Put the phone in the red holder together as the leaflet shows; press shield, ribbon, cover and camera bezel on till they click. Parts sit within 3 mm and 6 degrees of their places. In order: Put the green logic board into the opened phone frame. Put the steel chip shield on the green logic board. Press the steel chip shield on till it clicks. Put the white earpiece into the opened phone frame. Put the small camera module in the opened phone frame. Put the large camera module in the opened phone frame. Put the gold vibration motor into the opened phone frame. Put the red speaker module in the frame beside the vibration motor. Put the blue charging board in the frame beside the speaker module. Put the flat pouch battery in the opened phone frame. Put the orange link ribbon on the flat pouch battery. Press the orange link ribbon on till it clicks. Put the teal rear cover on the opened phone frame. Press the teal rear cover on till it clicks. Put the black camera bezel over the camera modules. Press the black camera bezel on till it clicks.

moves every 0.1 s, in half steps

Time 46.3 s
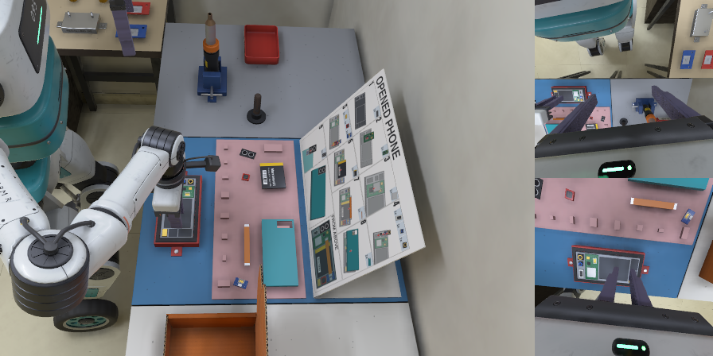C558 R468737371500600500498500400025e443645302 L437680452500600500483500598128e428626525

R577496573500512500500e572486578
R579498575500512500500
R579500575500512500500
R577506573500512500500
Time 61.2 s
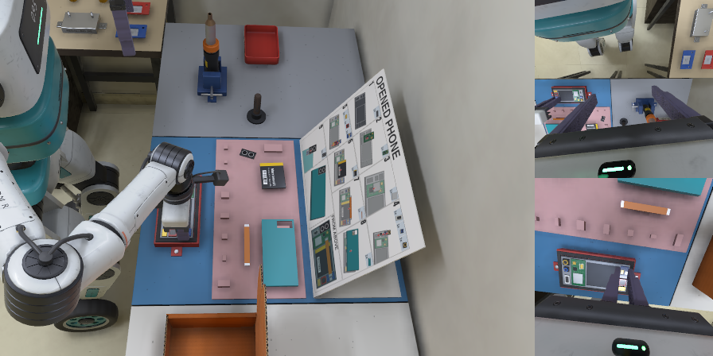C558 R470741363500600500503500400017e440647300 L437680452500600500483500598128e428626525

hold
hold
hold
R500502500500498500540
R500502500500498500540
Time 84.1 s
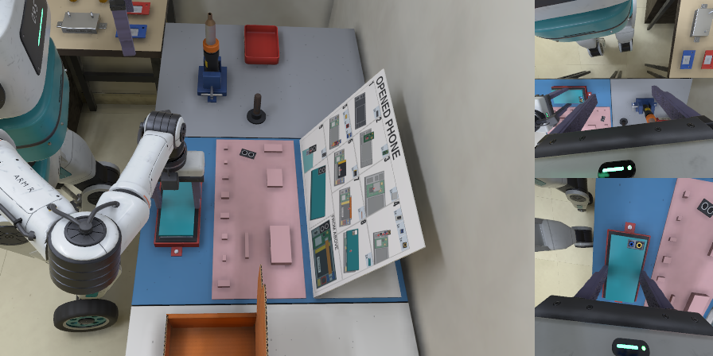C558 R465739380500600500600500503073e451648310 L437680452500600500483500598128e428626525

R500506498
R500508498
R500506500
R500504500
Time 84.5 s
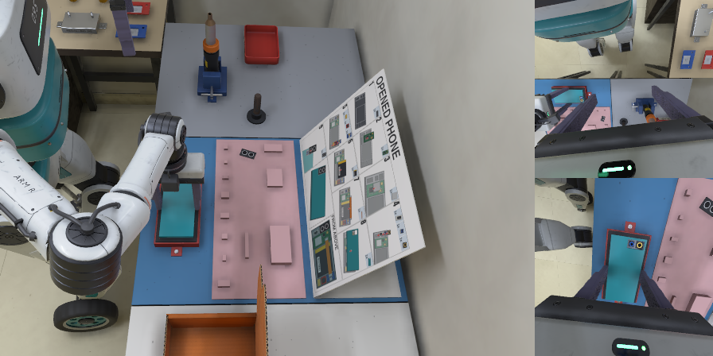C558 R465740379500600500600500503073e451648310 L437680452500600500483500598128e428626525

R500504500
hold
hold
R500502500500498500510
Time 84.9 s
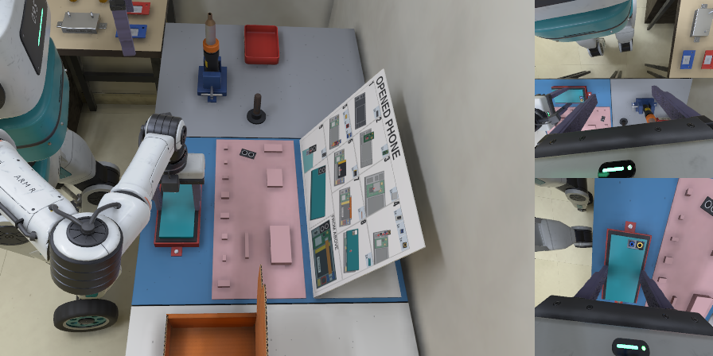C558 R465741379500600500600500503073e451649310 L437680452500600500483500598128e428626525

R500502500500498500505
hold
R500500500
hold
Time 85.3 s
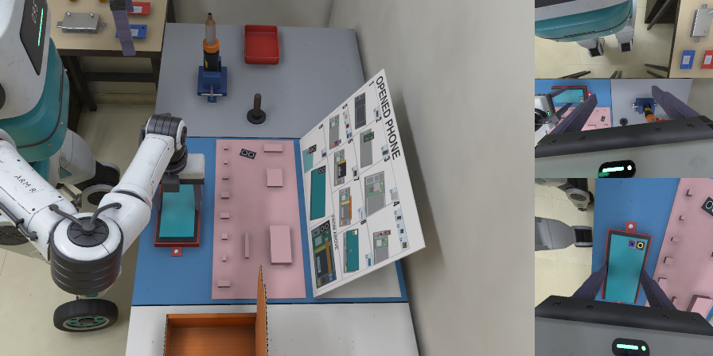C558 R465741379500600500600500504078e451649310 L437680452500600500483500598128e428626525

hold
hold
R500494500
R500484500
R500484500
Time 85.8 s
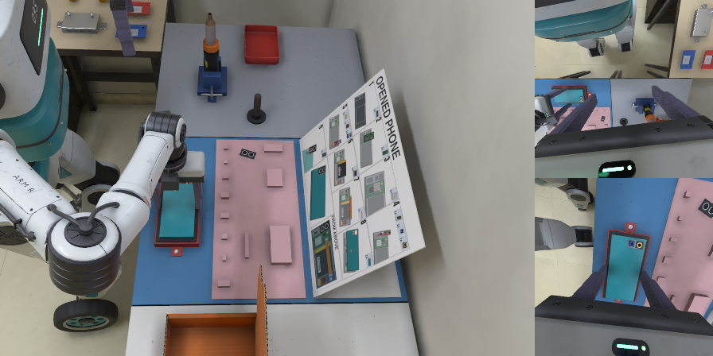C558 R465739379500600500600500504078e450648310 L437680452500600500483500598128e428626525

hold
hold
R500500500500500500460
R500500500500500500460
R500500500500500500460
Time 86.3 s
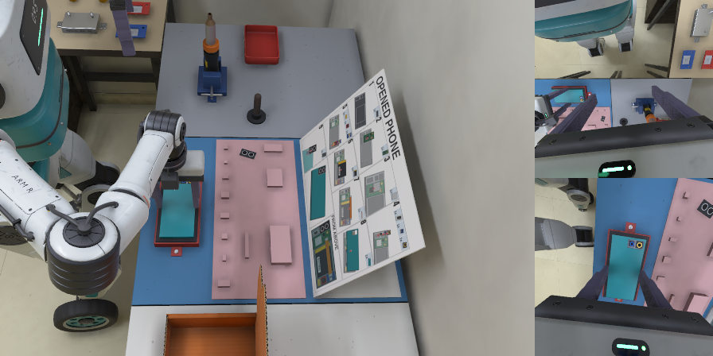C558 R465738379500600500600500504059e450648309 L437680452500600500483500598128e428626525

R500500500500500500460
R500500500500500500480
hold
hold
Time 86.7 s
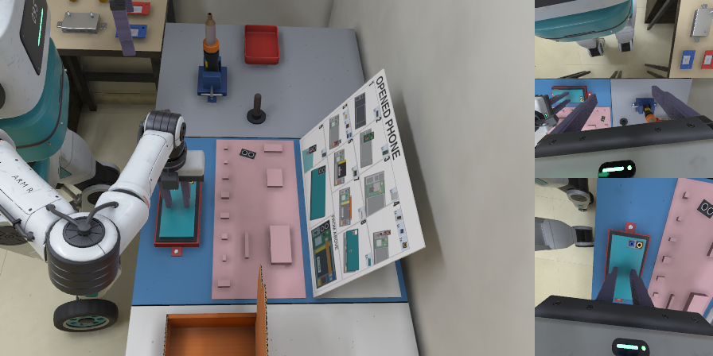C558 R465738379500600500600500504029e450648309 L437680452500600500483500598128e428626525

R500504500
R500510500
R500514502
R500514502
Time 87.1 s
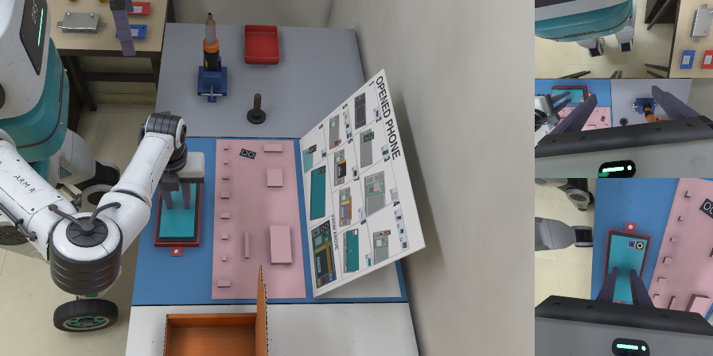C558 R465740380500600500600500504029e451648310 L437680452500600500483500598128e428626525

R500518500
R500526500
R500530500
hold
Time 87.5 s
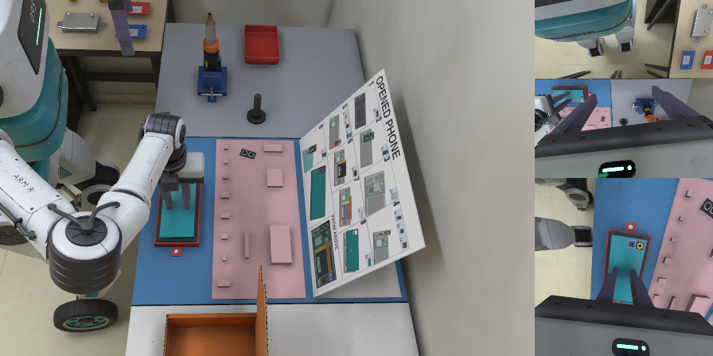C558 R465740380500600500600500504029e451649310 L436680452500600500483500598128e428626525

R500520498
R500508498
R500502500
R500502500
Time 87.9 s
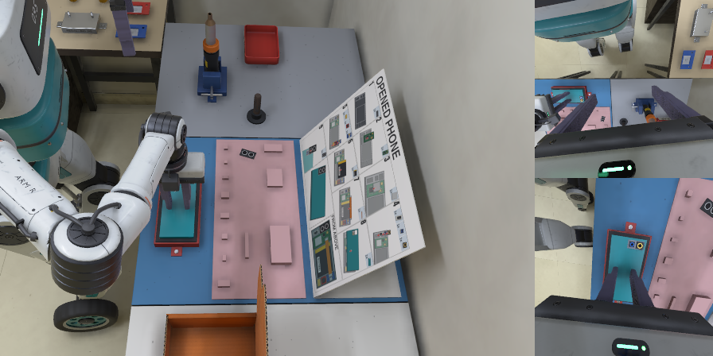C558 R465740380500600500600500504029e451649310 L437680452500600500483500598128e428626525

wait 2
R500500500
R500494500
R504486503500498500500
R519480521500482500500
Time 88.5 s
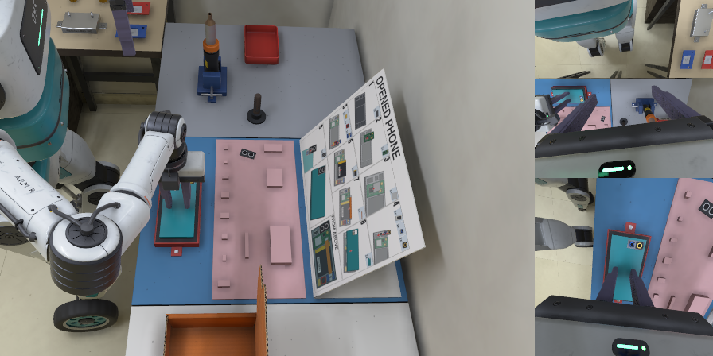C558 R465739380500600500600500504029e451648310 L437680452500600500483500598128e428626525

R539482543500462500500
R554490562500446500500e544484564
R565496571500436500500e546490577
R569498576500434498500
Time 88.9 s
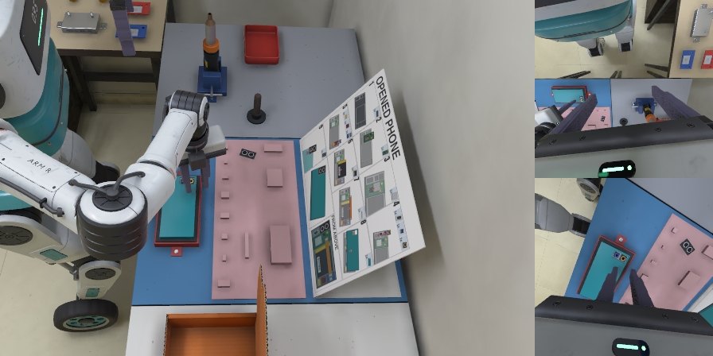C558 R477736392500600500591500541029e459646323 L437680452500600500483500598128e428626525

R569500576500434498500
R569502576500434500500
R567506573500432500500
R569512574502432498500
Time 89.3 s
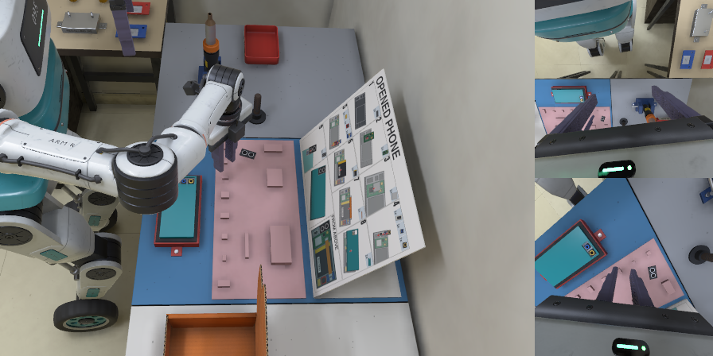C558 R490736407499600499565501576029e467648342 L437680452500600500483500598128e428626525

R565516571502438498500
R551522557500460498500
R535526537500482498500
R518516517
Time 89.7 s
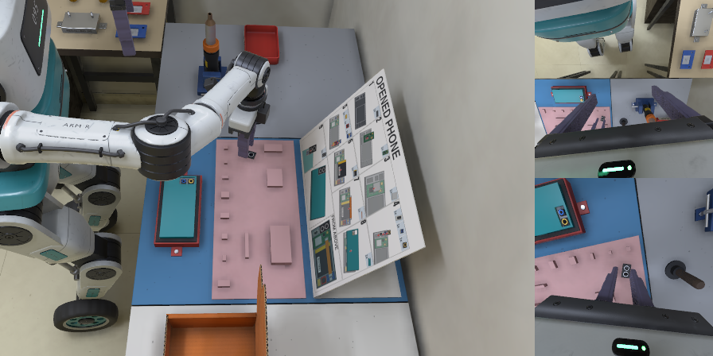C558 R503741421499600499531501595029e469654358 L437680452500600500483500598128e428626525

R508506503
hold
R500500500500500498500
R500500500
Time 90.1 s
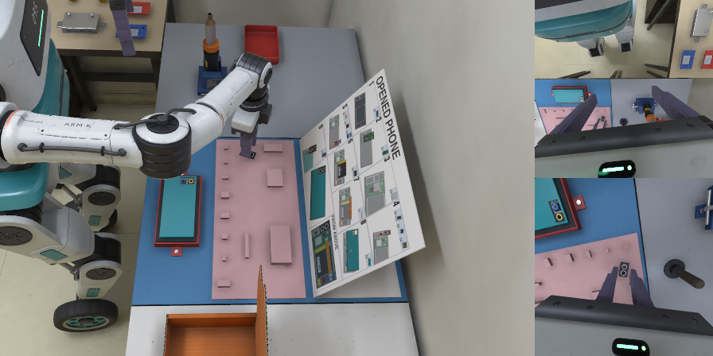C558 R504742422500600500531500595029e469654358 L437680452500600500483500598128e428627525

R500502500
R500514500
R500526500
R498526500
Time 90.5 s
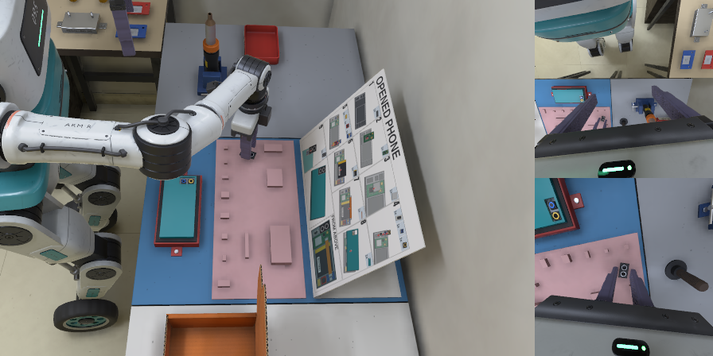C558 R504744422500600500531500595029e469656359 L437680452500600500483500598128e428627525

R500516500
hold
R500502500
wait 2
R500500500500500500486
hold
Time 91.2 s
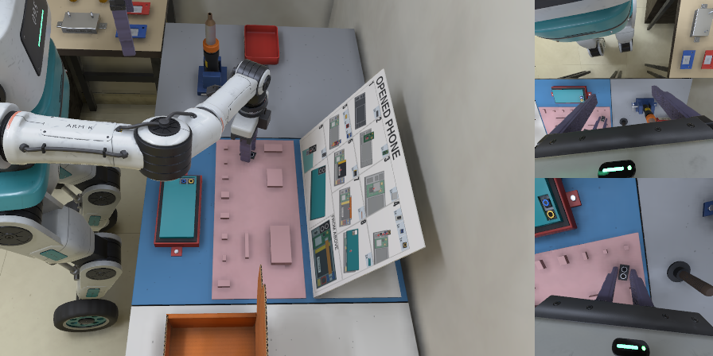C558 R504747422500600500531500595029e469657359 L437680452500600500483500598128e428627525

hold
hold
hold
hold
R500496500
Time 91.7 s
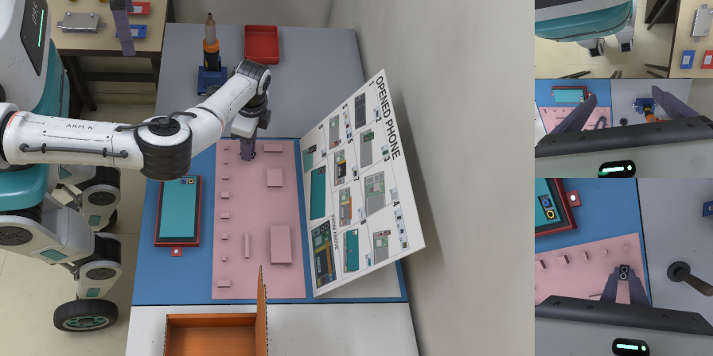C558 R504747422500600500531500595021e469657359 L437680452500600500483500598128e428627525

R500480500
R497462496500498500500
R474456480500490500500
R450462463500484500500e498464441
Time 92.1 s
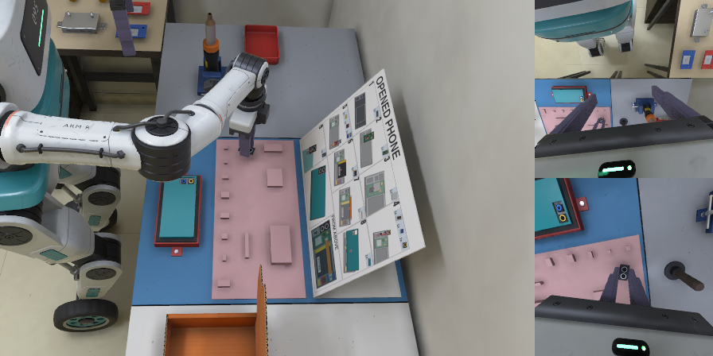C558 R502740420501600500527500596021e469653355 L437680452500600500483500598128e428627525

R427472446500478502500e490466424 Le500496500
R410484434500474502500e483474413
R401496426500472502500
R403500429497472504500
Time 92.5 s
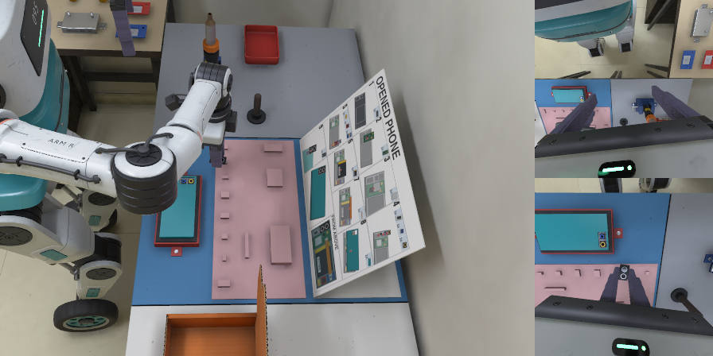C558 R483736407502600501509499600021e465647336 L437680452500600500483500598128e428627525

R413508438497478504500
R432516451500486502500
R462516471500492502500
R487512490
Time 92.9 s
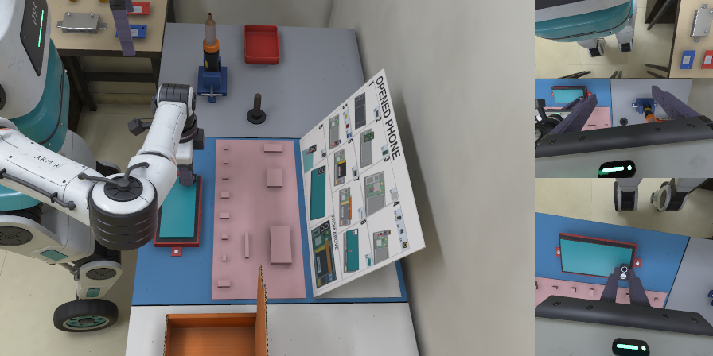C558 R469738396501600501497499600021e461648325 L437680452500600500483500598128e428627525

hold
R500502500
hold
hold
R500502500
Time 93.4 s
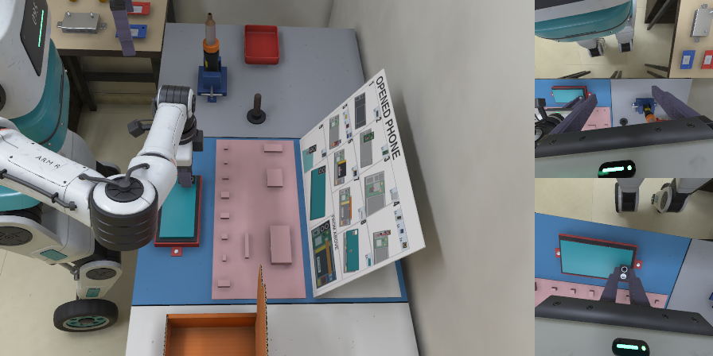C558 R468739396500600500496500600021e461648325 L437680452500600500483500598128e428626525

hold
R500504500
hold
R500504500
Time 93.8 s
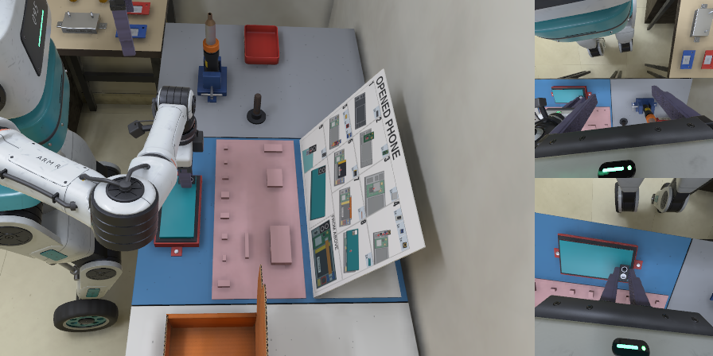C558 R469740396500600500497500600021e461648325 L437680452500600500483500598128e428626525

hold
hold
R500502500500500500510
R500500500500500500505
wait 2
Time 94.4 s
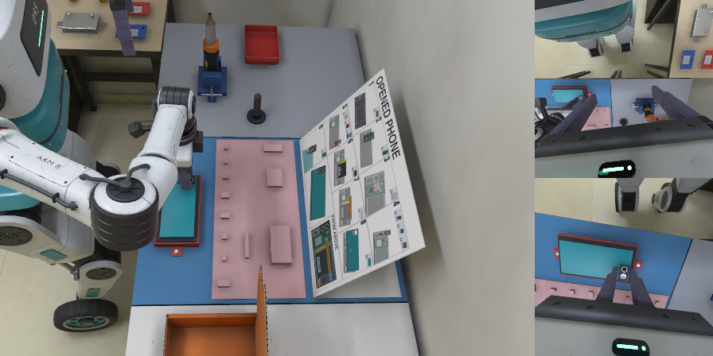C558 R468740396500600500497500600028e461648325 L437680452500600500483500598128e428626525

hold
R500492500
R501484496
R502488482
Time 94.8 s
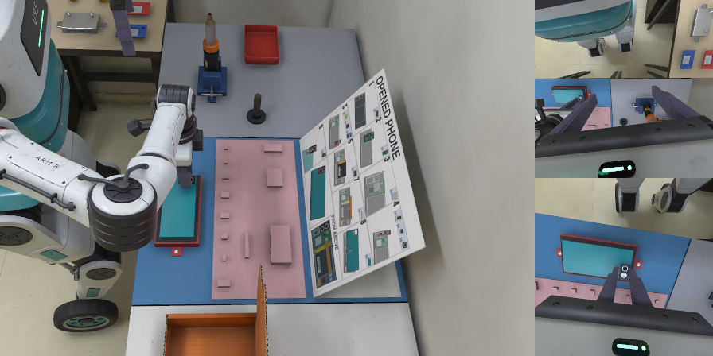C558 R469738395500600500497500600026e460648325 L437680452500600500483500598128e428626525

R502496470
R501506478
R501512492
R500520500
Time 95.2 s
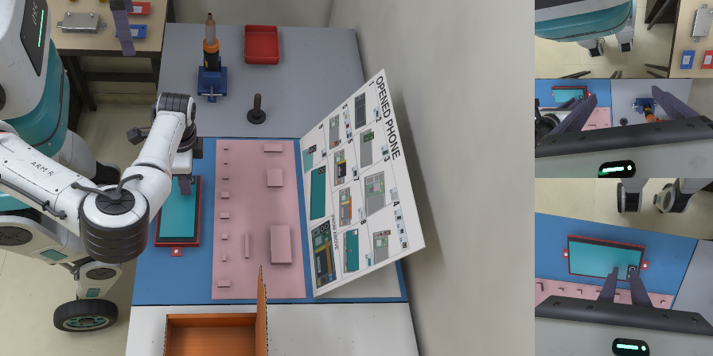C558 R469739391500600500497500600026e458648321 L437680452500600500483500598128e428626525

R500524500e505504509
R498522498
R498518498
R498510498
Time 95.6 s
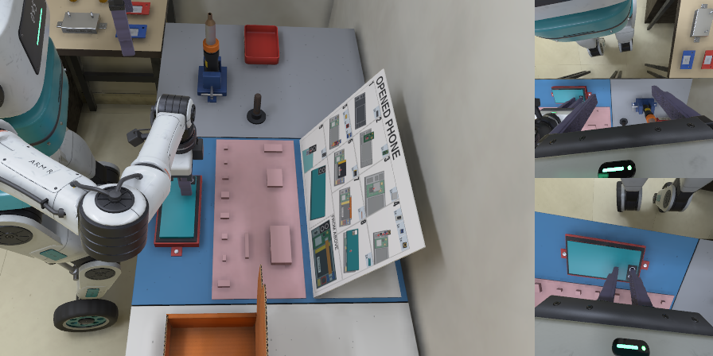C558 R469740392501600501497499600026e458648321 L437680452500600500483500598128e428626525

R498502498
hold
R498502500
hold
hold
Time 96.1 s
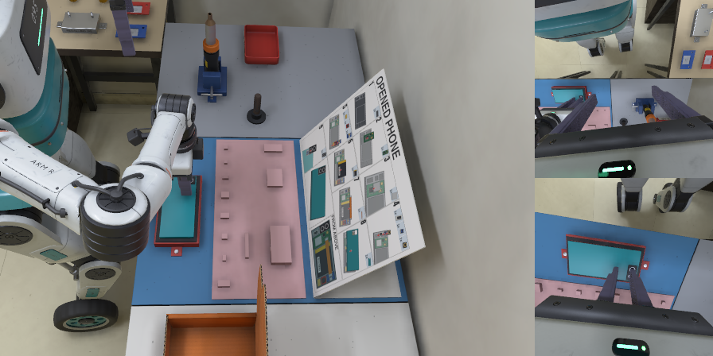C558 R469740392500600501497499600026e459648321 L437680452500600500483500598128e428626525

R498488500498500500540
R498470500498500500540
R494444501500500500540
R486422500500500500540
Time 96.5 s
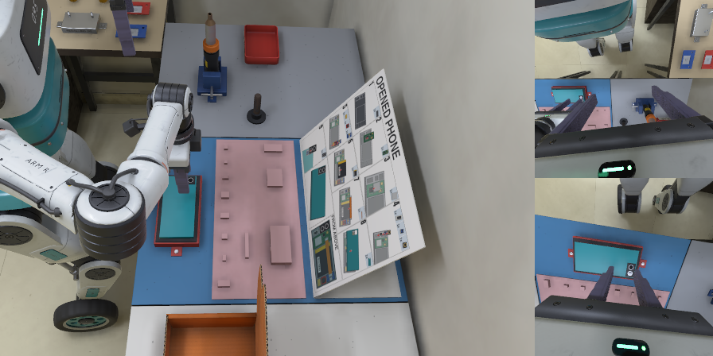C558 R468731392500600500497500600058e458645320 L437680452500600500483500598128e428626525

R472408498500500500540
R460408497500500502540
R456422498500500502540e485458490
R460442499500500502540
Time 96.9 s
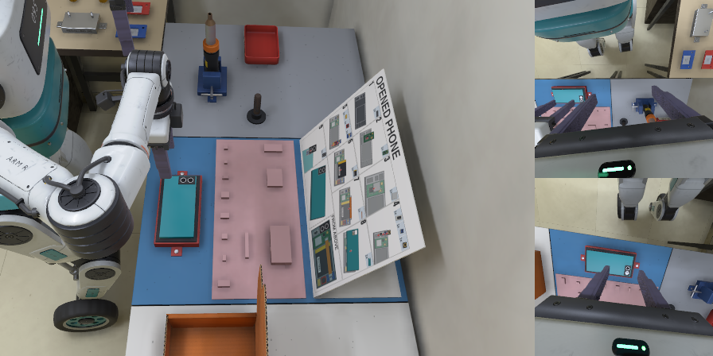C558 R459712391501600501497499600074e454636317 L437680452500600500483500598128e428626525

R476468499498500502540
R492490499498500500540
R500500500500500500522
hold
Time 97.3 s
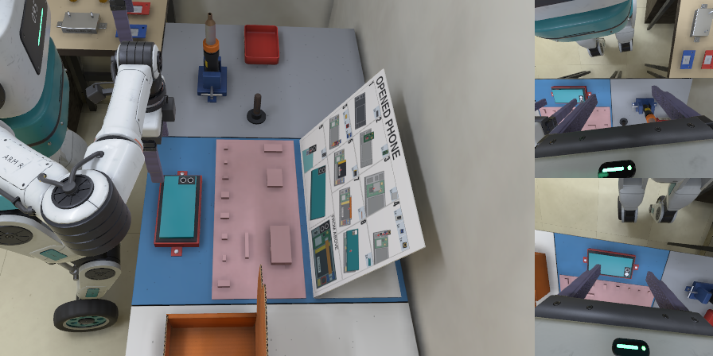C558 R457709391501600500497500600106e453633317 L437680452500600500483500598128e428626525

hold
hold
hold
hold
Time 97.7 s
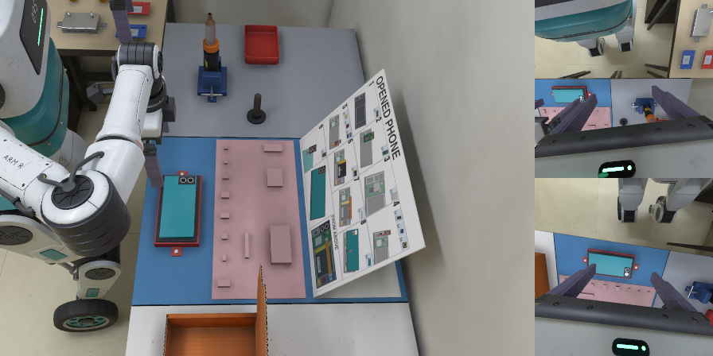C558 R457710391500600500497500600128e453633316 L437680452500600500483500598128e428626525

hold
hold
hold
hold
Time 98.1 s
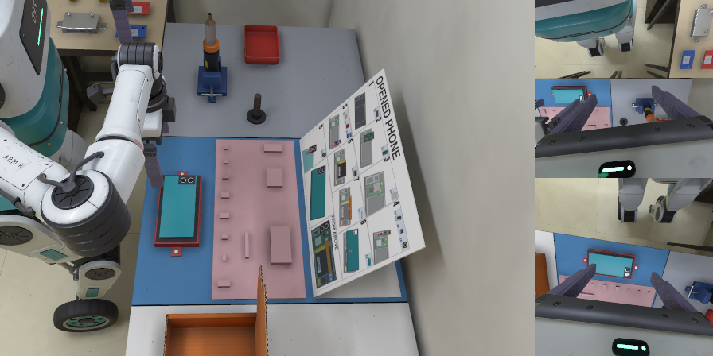C558 R457710391500600500497500600128e453633317 L437680452500600500483500598128e428626525

hold
hold
hold
hold
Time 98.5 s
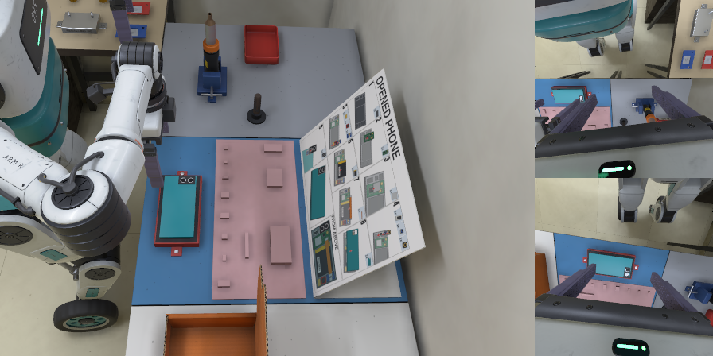C558 R457710391500600500497500600128e453633317 L437680452500600500483500598128e428626525

done
